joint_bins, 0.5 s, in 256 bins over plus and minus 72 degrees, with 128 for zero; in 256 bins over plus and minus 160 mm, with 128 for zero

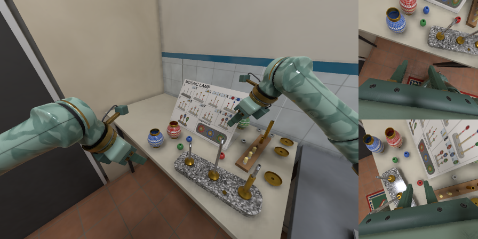R joints 85 53 -41 108 122 -124 -120, 566 -274 212, 39 21 -90, 49 -87 1, 29. L joints 90 40 -61 125 108 -105 -114, 494 88 161, 34 -36 -87, -73 -69 1, 54. Torso joints 207. Base. Head -8 32. Camera 215 -13 462, 84 -12 -53, -14 -99 0

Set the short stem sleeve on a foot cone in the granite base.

128 132 124 123 126 126 134 86 128 128 128 128 128 128 128 124 128 128 128 128 128 128
